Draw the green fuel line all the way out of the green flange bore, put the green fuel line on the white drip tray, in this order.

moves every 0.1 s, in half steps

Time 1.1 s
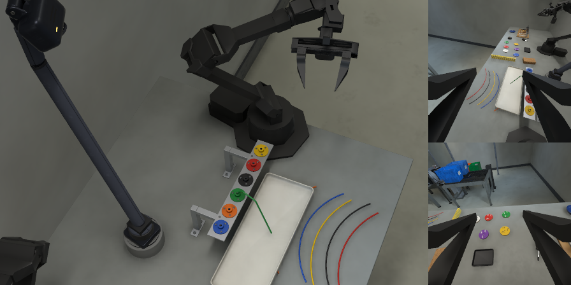C554 R408790309584540462457507410066 L538782490482538409402501520066

R501494498498500499500 L500496500499500497468
L494500494500506494500
L482506485501514484500
L465516473503526472500
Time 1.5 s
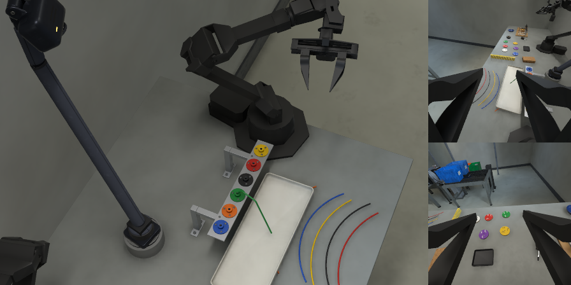C554 R408790309584540462457507410066 L537783489480539410403505524043

L444526461506538458500
L428536452508548446500
L418546444510556440500
L414554443510560436500
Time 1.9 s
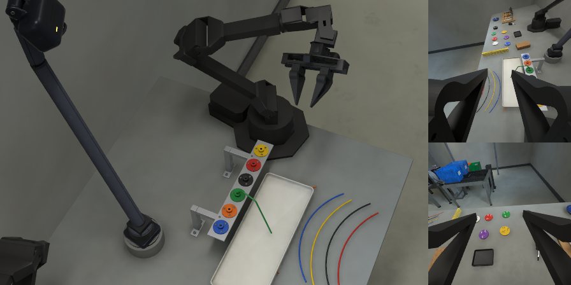C554 R408790309584540462457507410066 L527789482471550419416528547034

L414558443510562434500
L413562445509564431500
L415566447509564431500
L414568449509566431500
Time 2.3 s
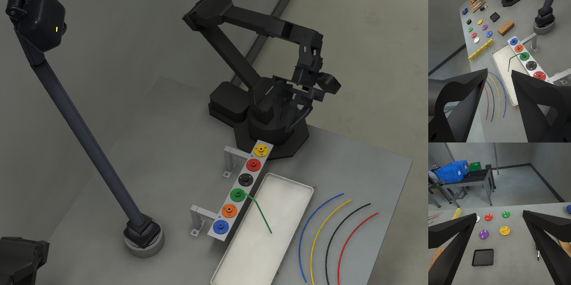C554 R408790309584540462457507410066 L515799473466566433450548572034

L418568450509566431500
L425568449508566433500
L432574447510566434500
L438578447510566434500
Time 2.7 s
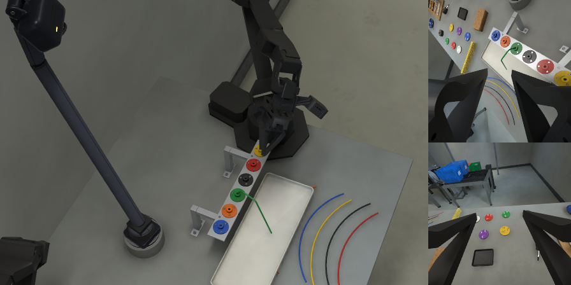C554 R408790309584540462457506410066 L504810466472581448496553585034

L442578446510566434500
L452572449507560437500
L463560453506552445500
L473546461502542458500
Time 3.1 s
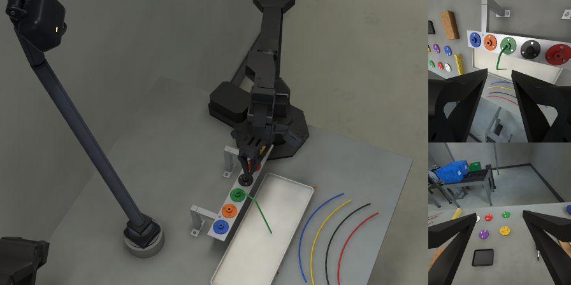C554 R408790309584540462457506410066 L497823460486591460538542582034

L483530469502530471500
L489516477500520483500
L493504483
hold
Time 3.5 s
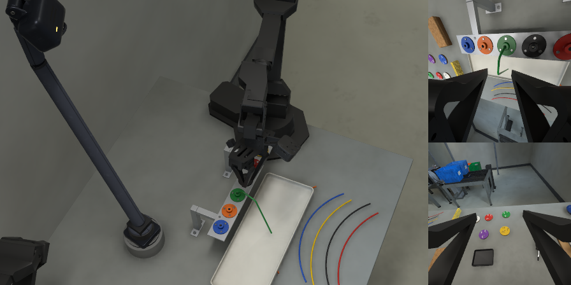C554 R408790309584540462457506410066 L496827458491592463550536578034

hold
L497494490
L500510483494500498500
L500530477
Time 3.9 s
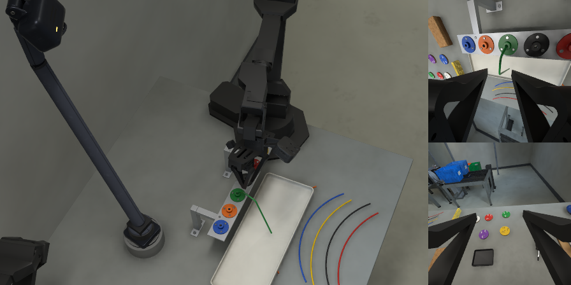C554 R408790309584540462457506410066 L496827456491592461551537578034

L500544475
L500548477
L500542481
L503534484
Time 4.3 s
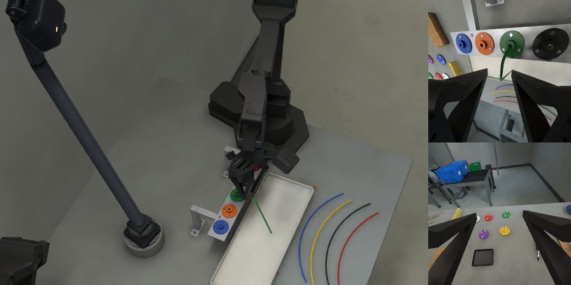C554 R408790309584540462457506410066 L496834453492592461551538577034

L503524491
hold
L501506496
hold
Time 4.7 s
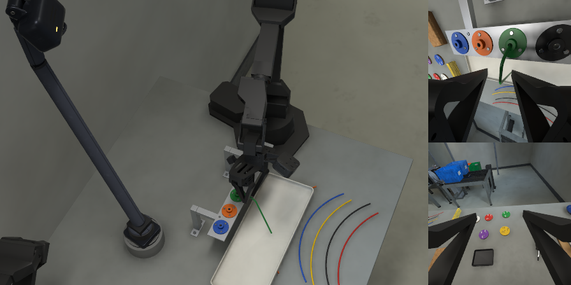C554 R408790309584540462457506410066 L496836452492592461551538577034

L501502498500500500466
hold
hold
L501500498
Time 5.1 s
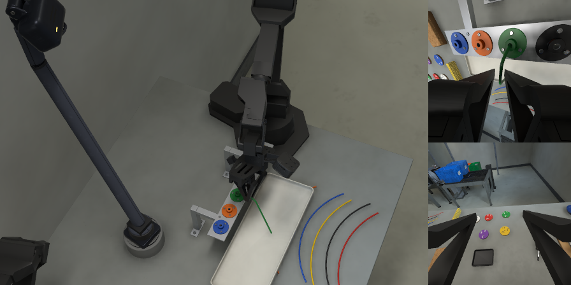C554 R408790309584540462457506410066 L496836452492592461551538577009

hold
hold
L501496498
L503472499
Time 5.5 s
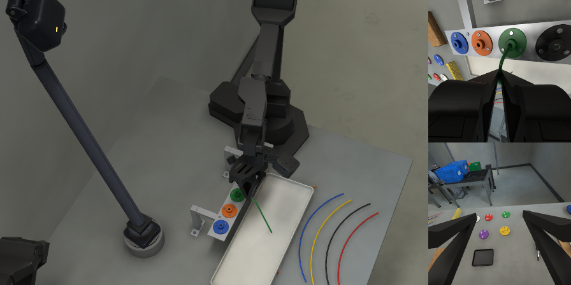C554 R408790309584540462457506410066 L496836452492592461551537577002

L503442497498500499500
L504408495
L502382494494500500500
L504370495
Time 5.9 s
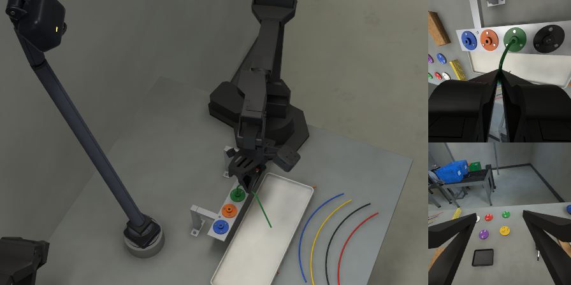C554 R408790309584540462457506410066 L496827453493593463551535578002

L504366495
L505364498
L508364496
L520372490492508497500
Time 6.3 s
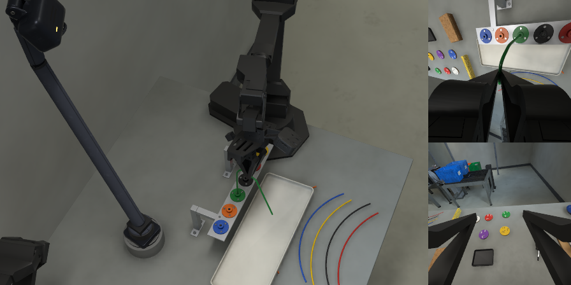C554 R408790309584540462457506410066 L497809452493593463552535578002

L532392481493516491500
L541458472494524485500
L541532468496530482500
L534588469498534480500
